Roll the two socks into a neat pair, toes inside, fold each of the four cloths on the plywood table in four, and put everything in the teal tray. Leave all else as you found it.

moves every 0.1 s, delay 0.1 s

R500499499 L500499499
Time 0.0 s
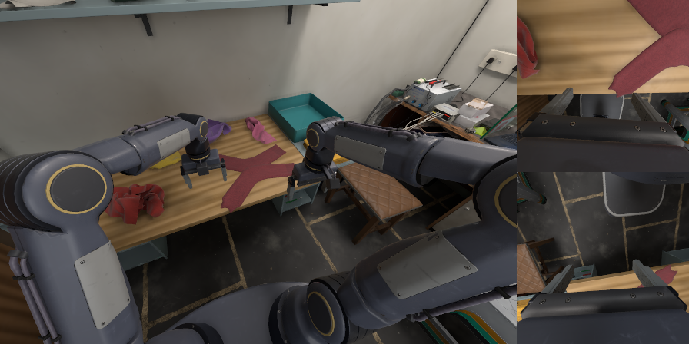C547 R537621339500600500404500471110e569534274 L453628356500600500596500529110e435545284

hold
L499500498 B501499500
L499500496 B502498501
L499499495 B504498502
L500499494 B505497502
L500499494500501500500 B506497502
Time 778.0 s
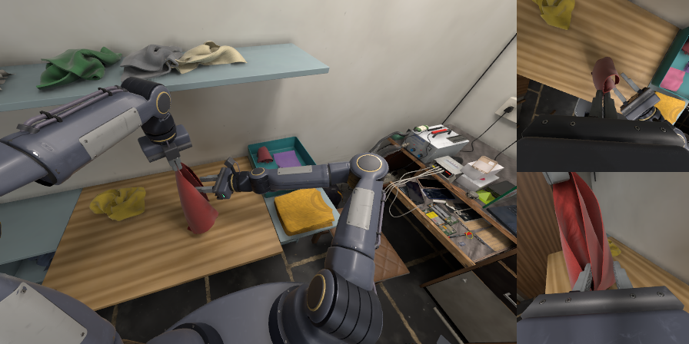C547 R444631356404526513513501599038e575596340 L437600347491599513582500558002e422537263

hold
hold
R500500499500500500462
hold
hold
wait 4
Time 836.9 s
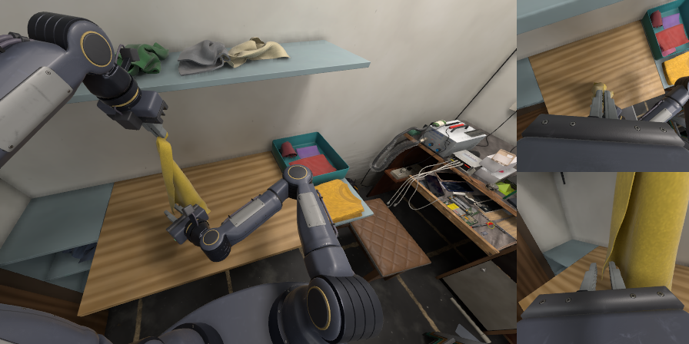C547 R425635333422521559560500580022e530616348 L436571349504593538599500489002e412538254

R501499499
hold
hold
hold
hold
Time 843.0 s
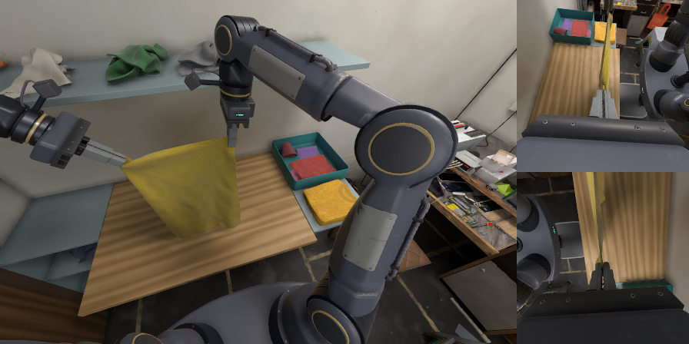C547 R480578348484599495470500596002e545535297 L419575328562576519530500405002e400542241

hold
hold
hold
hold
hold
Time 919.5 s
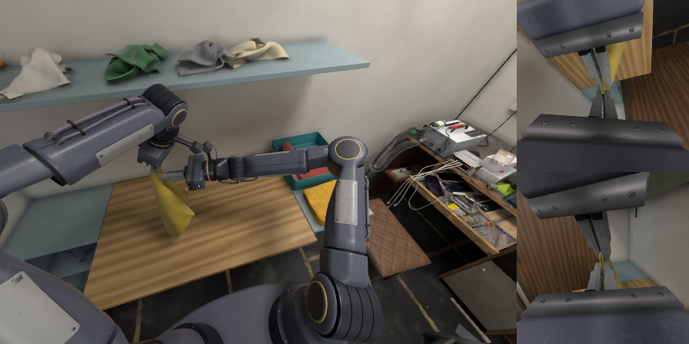C547 R424604343401500484484500599005e557584342 L423599344454589506485499401002e415542270

hold
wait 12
R500500497 L500499500501498500500
R499502498 L500499500501496500500
R498504499499499499500 L500499499501494500500
R498506499498499499500 L500499499500493500500
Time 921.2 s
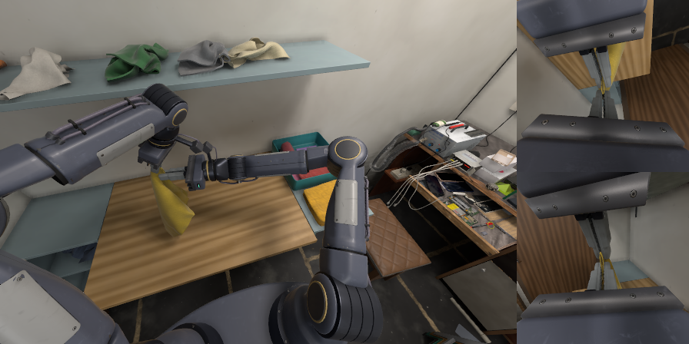C547 R424604343401500484484500599004e557584342 L423599344454589505488499401002e415543270

R499507499 L500498498500493500500
R500507499 L501498498501493500500
R501508499 L501497498501493500500
R501508499501499500500 L501497498500493500500
R500499499500500500500 L500499499500500500500
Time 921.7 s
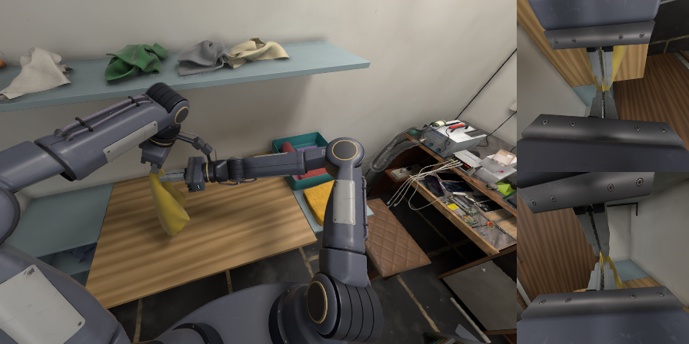C547 R423606343401499484484502599004e556586343 L422599343454589499501500400002e416543273

R499498499500500499500
hold
hold
hold
hold
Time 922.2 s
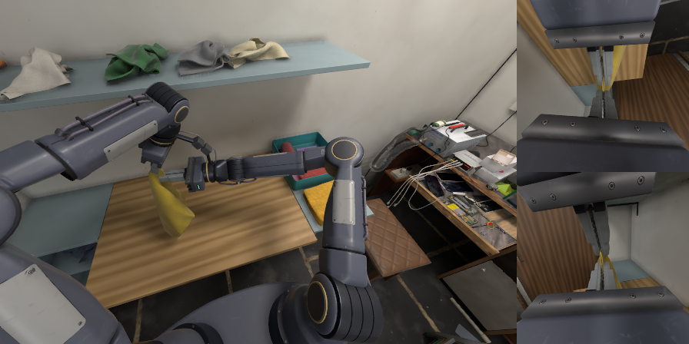C547 R423606343401500483483502599004e556585343 L422599343453589499501500400002e416543273

hold
hold
hold
hold
hold
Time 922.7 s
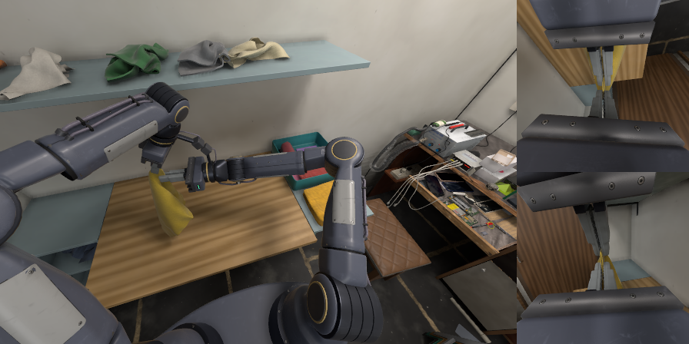C547 R423606343401500483483502599004e556585342 L422599343453589499501500400002e416543273

hold
hold
hold
hold
hold
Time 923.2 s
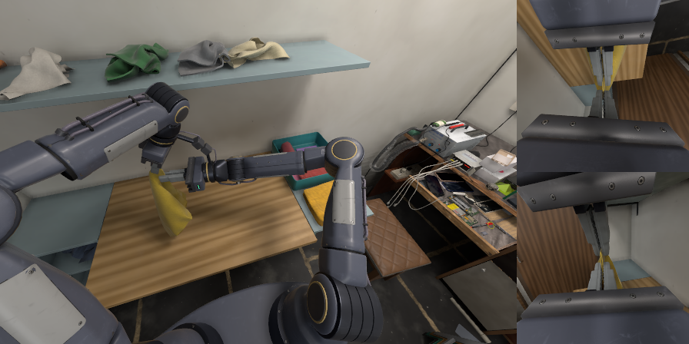C547 R423606343401500483483502599004e556585342 L422599343453589499501500400002e416543273

hold
hold
hold
hold
hold
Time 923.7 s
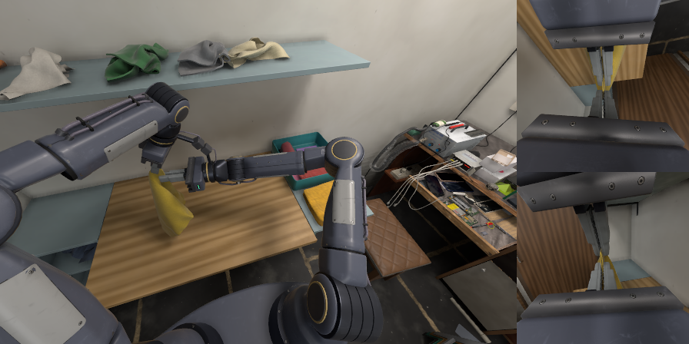C547 R423606343401500483483502599004e556585342 L422599343453589499501500400002e416543273

hold
hold
hold
hold
hold
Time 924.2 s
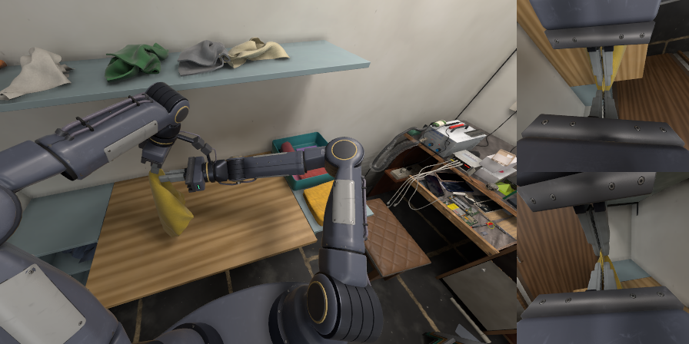C547 R423606343401500483483502599004e556585342 L422599343453589499501500400002e416543273

hold
hold
hold
hold
hold
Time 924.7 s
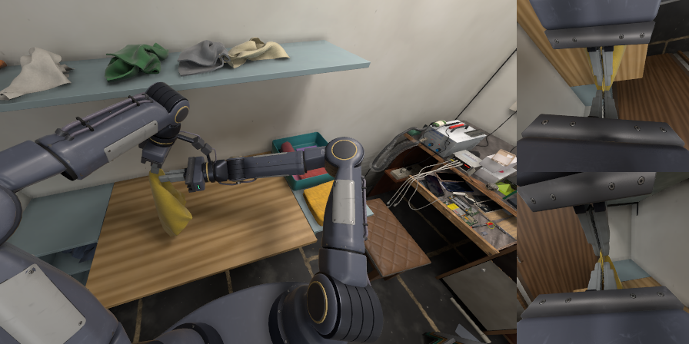C547 R423606343401500483483502599004e556585342 L422599343453589499501500400002e416543273

hold
R500498499
hold
R500497499
R500497499
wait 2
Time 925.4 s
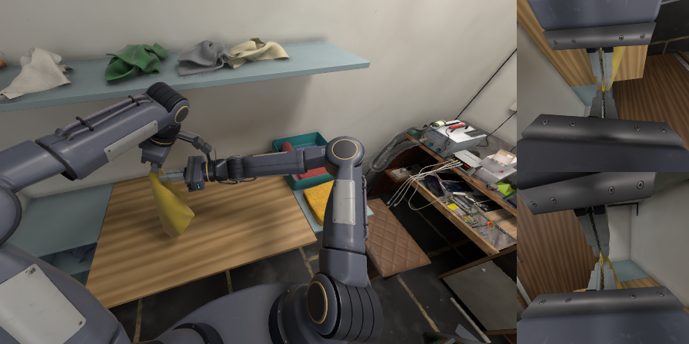C547 R423606343401500483483502599004e556584342 L422599344453589499501500400002e416543273

hold
hold
R500500499501500500496
R500501498
R500501499
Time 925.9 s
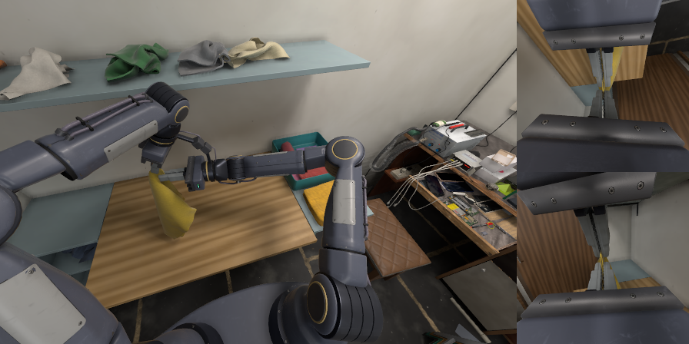C547 R423606343401500483483501599004e556584342 L422599344453589499501500400002e416543273

R500501499500500500509
R500501499
hold
hold
hold
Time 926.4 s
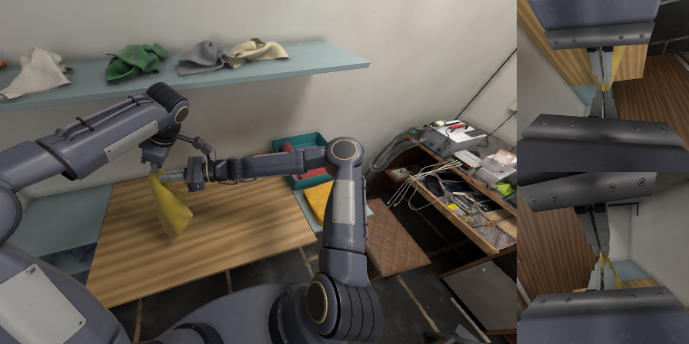C547 R423606343401500483483501599004e556585342 L422599343454589499501500400002e416543273

hold
hold
hold
hold
hold
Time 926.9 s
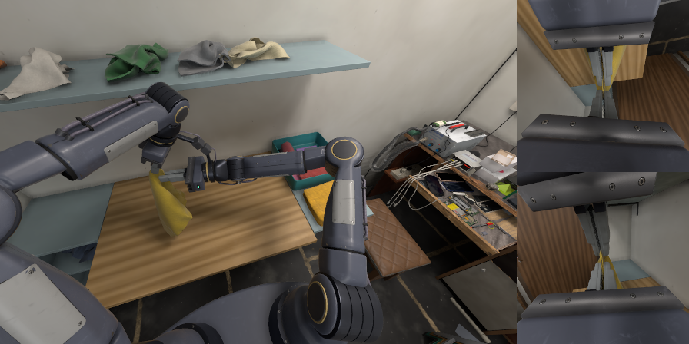C547 R423606343401500483483501599004e556585342 L422599343454589499501500400002e416543273

hold
hold
hold
hold
hold
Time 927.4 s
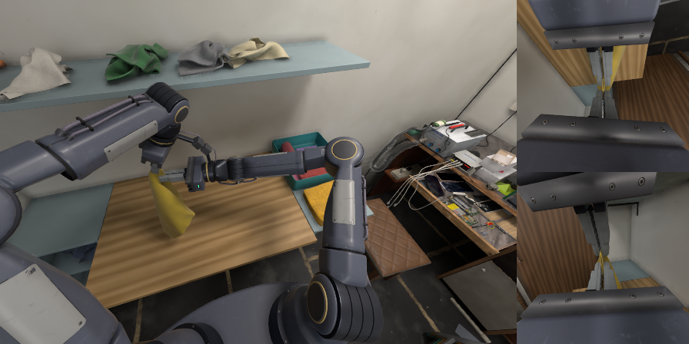C547 R423606343401500483483501599004e556585342 L422599343454589499501500400002e416543273

hold
hold
hold
hold
hold
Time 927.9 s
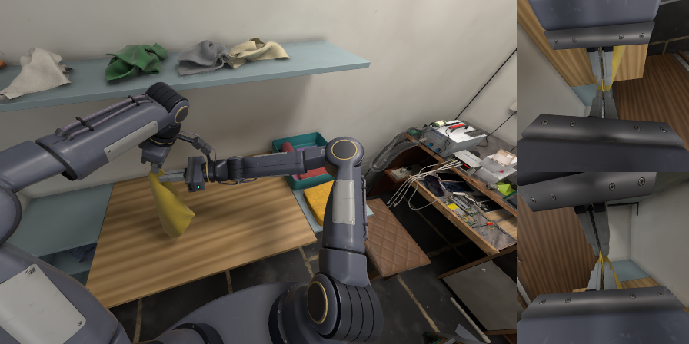C547 R423606343401500483483501599004e556585342 L422599343454589499501500400002e416543273

hold
hold
hold
hold
hold
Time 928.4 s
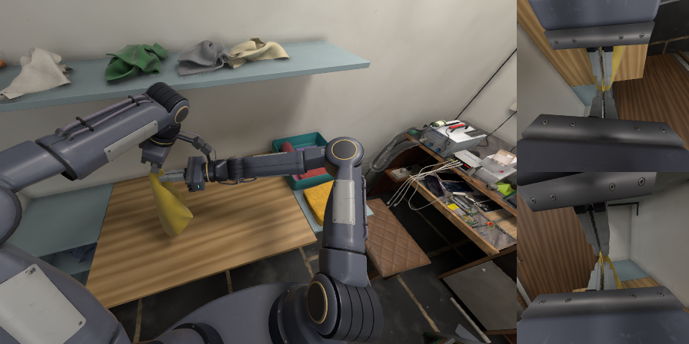C547 R423606343401500483483501599004e556585342 L422599343454589499501500400002e416543273

hold
hold
hold
hold
hold
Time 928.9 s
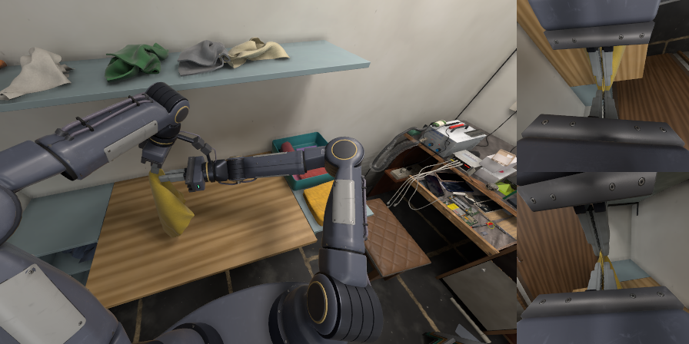C547 R423606343401500483483501599004e556585342 L422599343454589499501500400002e416543273

hold
hold
hold
hold
R500501498
R500503498
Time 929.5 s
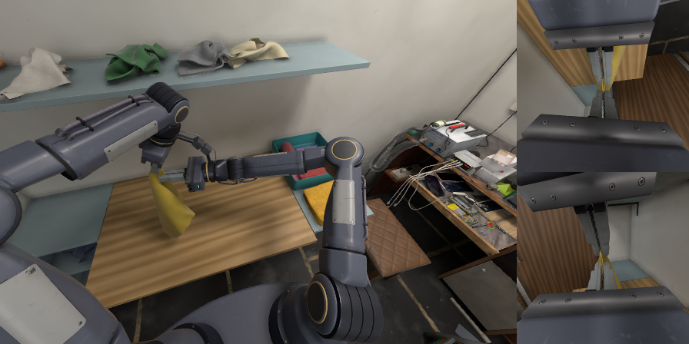C547 R423606343401500483483501599004e556585342 L422599343454589499501500400002e416543273

R500505499
R500506499
R500507499501501499500
R500508499
R500508499
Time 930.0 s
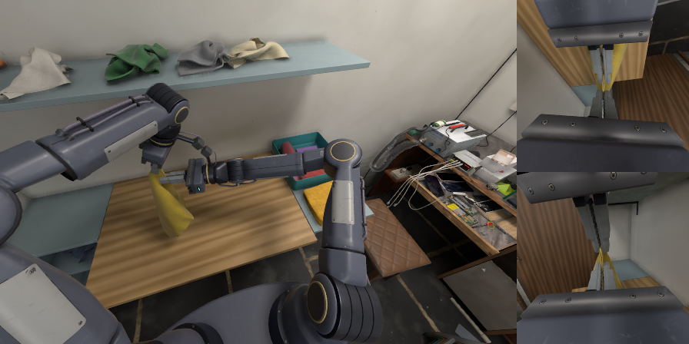C547 R423609343401500484484500599004e556587343 L422600343454589499501500400002e416543273

R500507499
R500507499501501499500
R500507499
R500507499
R500498499500500500500 L500499499
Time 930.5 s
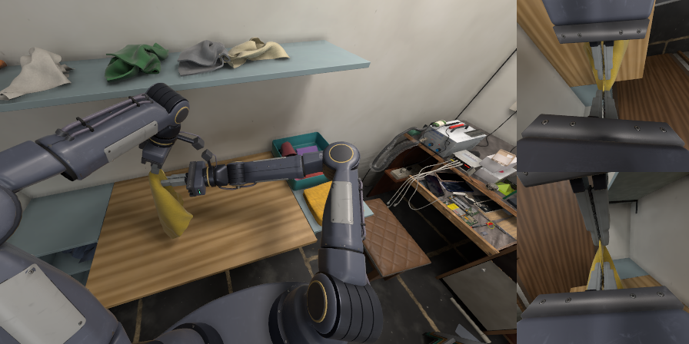C547 R423612343401500485485500599004e556591344 L422600343454589499501500400002e416543273

hold
hold
hold
hold
hold
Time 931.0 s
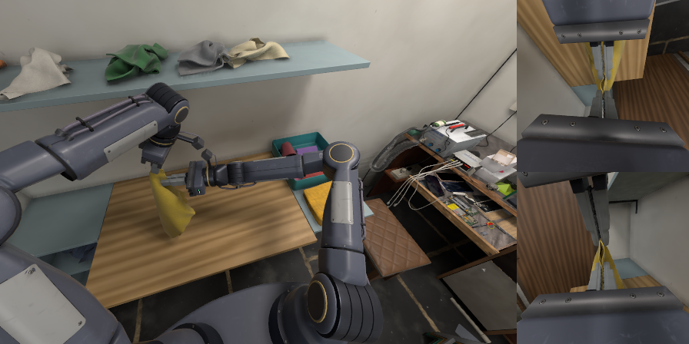C547 R423611343401500485485500599004e556590344 L422600344454589499501500400002e416543273

hold
hold
hold
hold
hold
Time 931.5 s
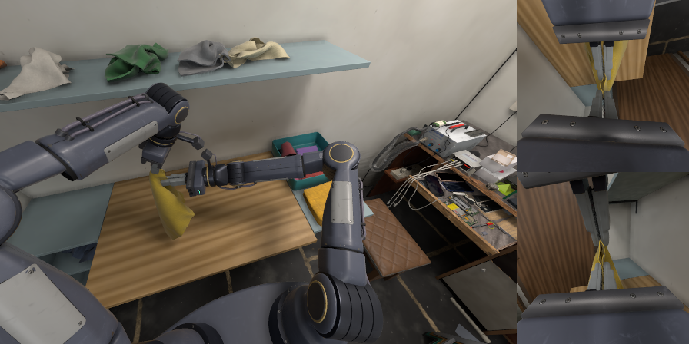C547 R423611343401500485485500599004e556590344 L422600344454589499501500400002e416543273

hold
hold
hold
hold
hold
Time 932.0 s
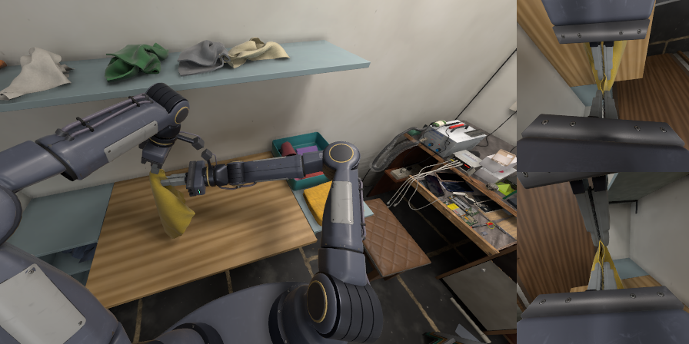C547 R423611343401500485485500599004e556590344 L422600344454589499501500400002e416543273

hold
hold
hold
hold
hold
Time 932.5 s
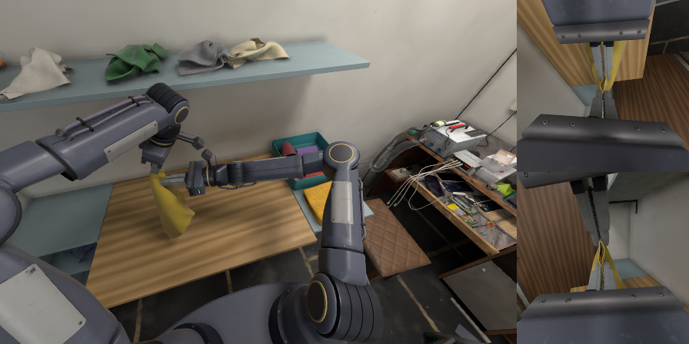C547 R423611343401500485485500599004e556590344 L422600344454589499501500400002e416543273

hold
hold
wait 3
R500500499
hold
R500501499
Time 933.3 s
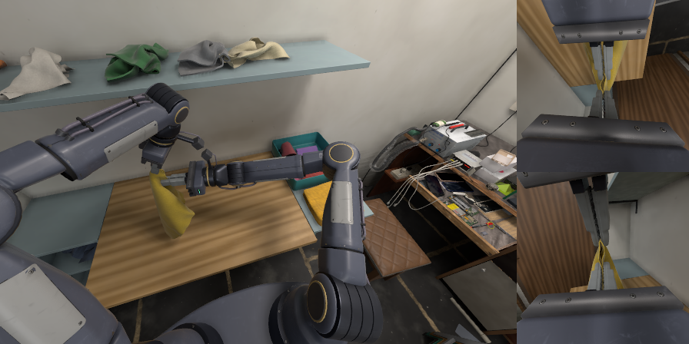C547 R423611343401500485485500599004e556590344 L422600344454589499501500400002e416543273

R501501499
R501502499
hold
hold
hold
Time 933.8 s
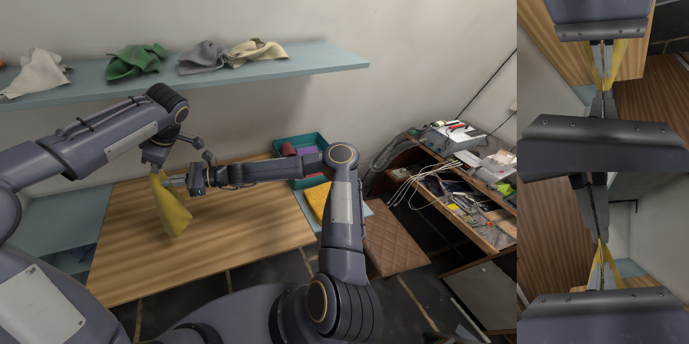C547 R423612343401500484484500599004e556591344 L422600344454589499501500400002e416543273

hold
hold
hold
R500501499500501500500
R500504499
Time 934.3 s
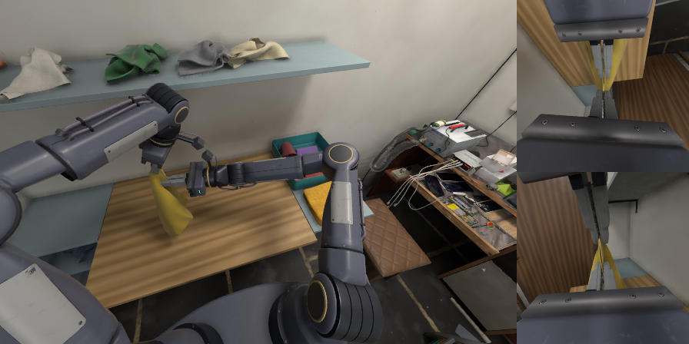C547 R423612343401500485485500599004e556591344 L422600344454589499501500400002e416543273

R500505499500501499500
R501507499500501499500
R501507499
R501508499500502500500
R500507499
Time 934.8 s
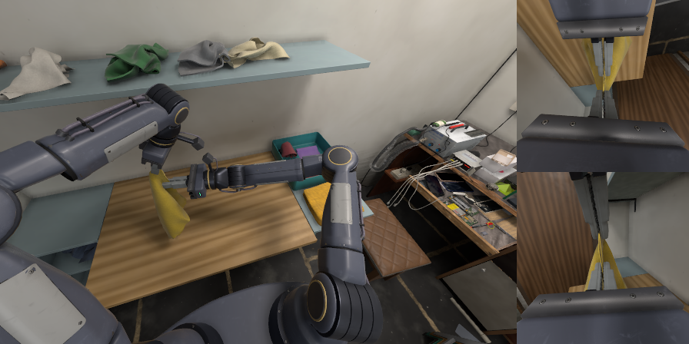C547 R423615343401500487487500599004e557596345 L422600344454589499501500400002e416543273

R500507499
R500507499
R501508499
R501508499
R500508499
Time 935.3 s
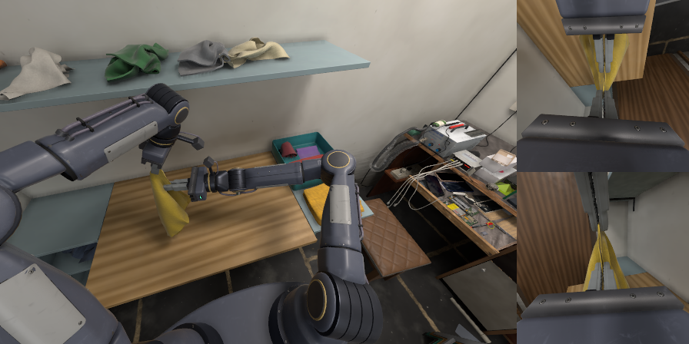C547 R423618343401500488488500599003e557599346 L422600344454589499501500400002e416543273

R500508499
R501507499
R501507499
R500508499
R500508499
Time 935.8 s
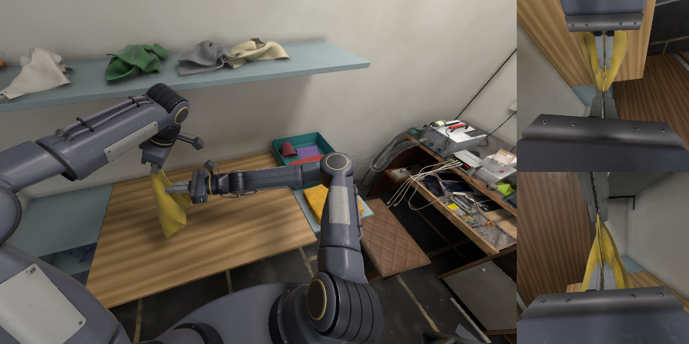C547 R423621343401500488488500599003e557602346 L422600344454589499501500400002e416543273

R500506499
hold
hold
hold
hold
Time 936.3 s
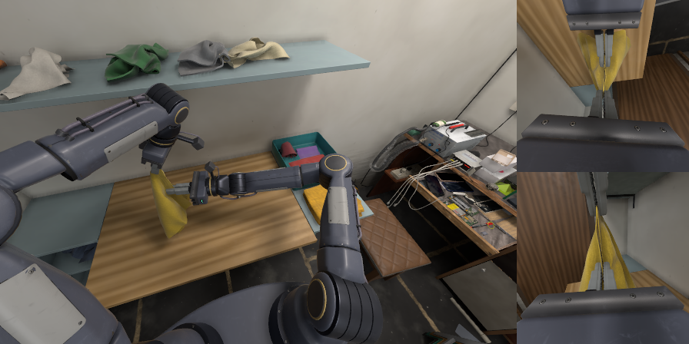C547 R423622343401500488488500599003e557603347 L422600344454589499501500400002e416543273

hold
hold
hold
hold
hold
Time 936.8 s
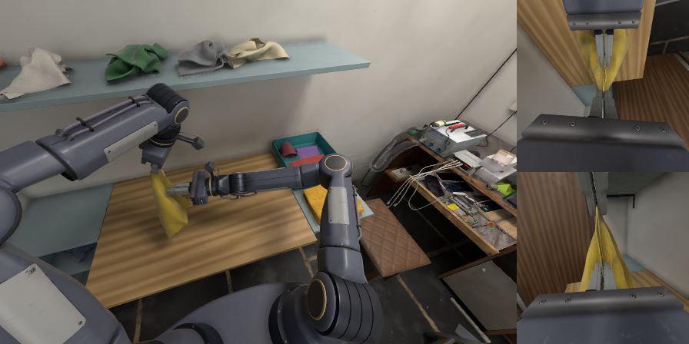C547 R423622343401500488488500599003e557603347 L422600344454589499501500400002e416543273

hold
hold
hold
hold
hold
hold
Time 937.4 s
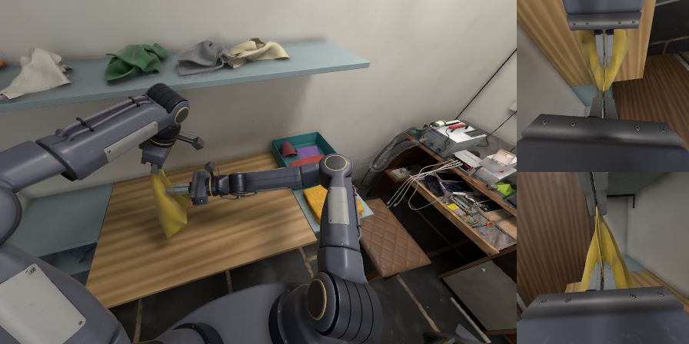C547 R423622343401500488488500599003e557603347 L422600344454589499501500400002e416543273

hold
hold
hold
hold
R501500499500500499490
R501499499
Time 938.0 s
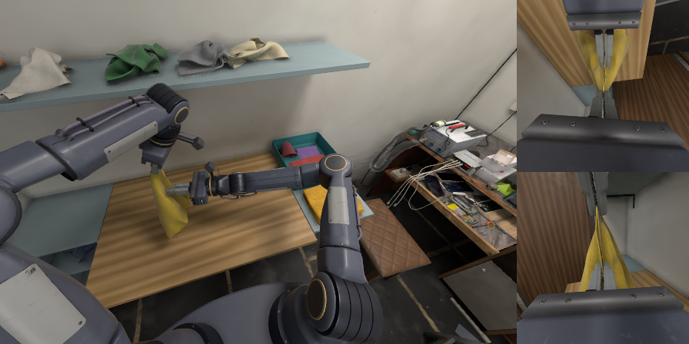C547 R423622343401500488488500599003e557603347 L422600344454589499501500400002e416543273

R500498498
R500497498
hold
hold
R500499499
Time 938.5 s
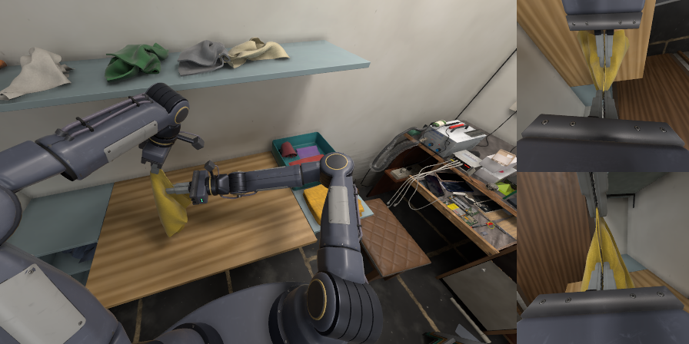C547 R423622343401501488488500599003e557602346 L422600344454589499501500400002e416543273

hold
hold
hold
hold
R507499501502499495500 L503499499500499495500
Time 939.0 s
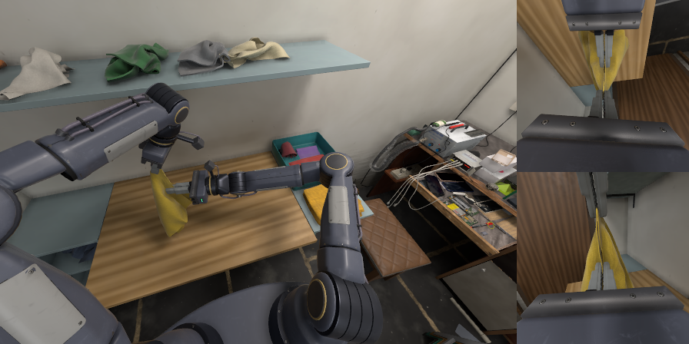C547 R423622343401501488488500599003e557602346 L422600344454589499501500400002e416543273

R514499503503498489500 L506499500501497489500
R517498503504498486500 L507499500501496487500
R517497503504498486500 L506500499501496487500
R517496504504498486500 L507500500501497487500
R517496504504497486500 L507500500501497487500
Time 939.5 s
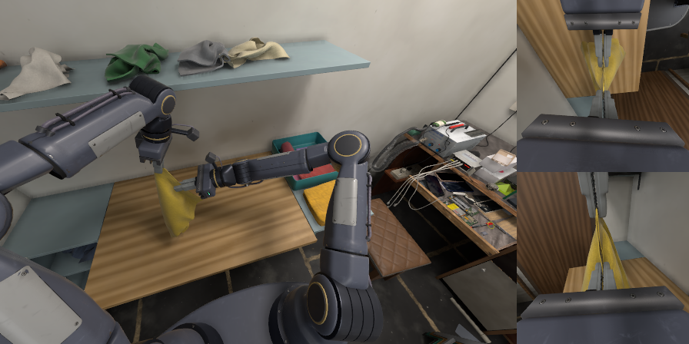C547 R431621345404524485484497599003e555572336 L425600344474596499507500400002e413544271

R517496503504497486500 L508499500501497487500
R518496504504498486500 L508499501501496487500
R518495504503498486500 L508499501501496487500
R517495504503498486500 L508499500502496487500
R517494503503498486500 L509499500503496487500
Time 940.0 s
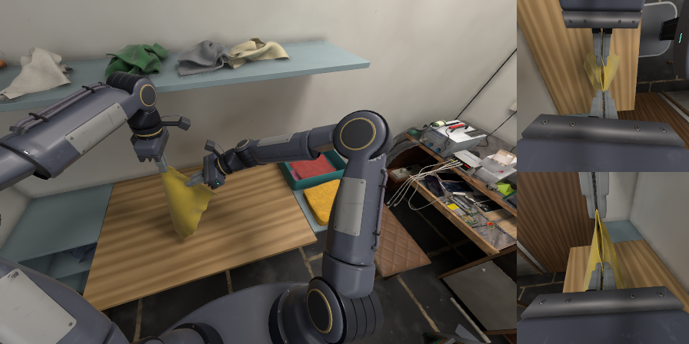C547 R439619348413546483479495598003e551555325 L429600345495600499512500401002e410545270

R518492503503498486500 L509499500502496487500
R518492503503498486500 L509498501502496486500
R518491504503498485500 L509498501502495486500
R517491503502498486500 L510498501503496486500
R517491503503498486500 L510499501503496486500
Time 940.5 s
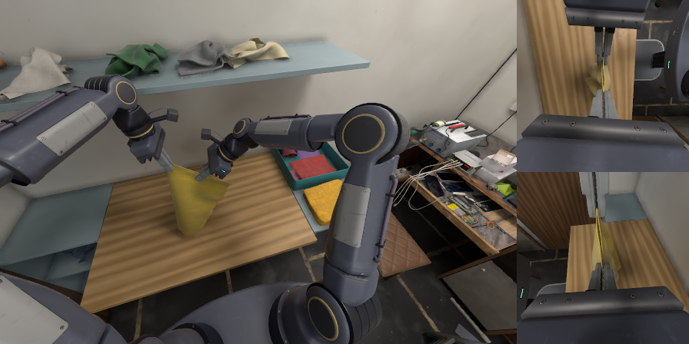C547 R449615351430569484474496597003e545544312 L434599346522597505521500402002e405546266

R516491503503498486500 L510499501503497487500
R515490503503499486500 L510498501503497487500
R515489503503499486500 L509497500503497487500
R515488503504500486500 L509498500503498487500
R515488503503500486500 L510497501504498487500
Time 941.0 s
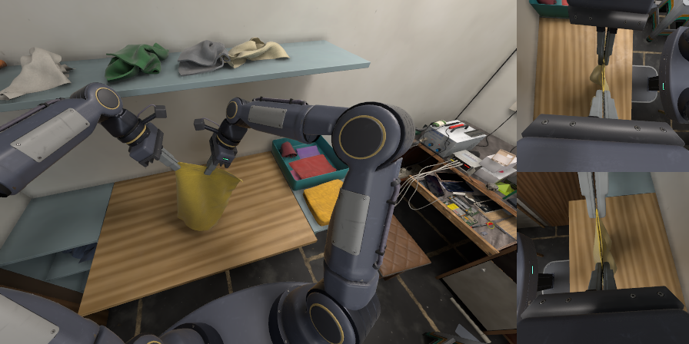C547 R458610353450586487472498596003e541540307 L439599347544589512526500403002e401547262

R515488503503499486500 L510498502504498487500
R514487503503499486500 L510497502504497486500
R513487502503499487500 L509497501503498487500
R508492500502499491500 L506497500502498492500
R504497500
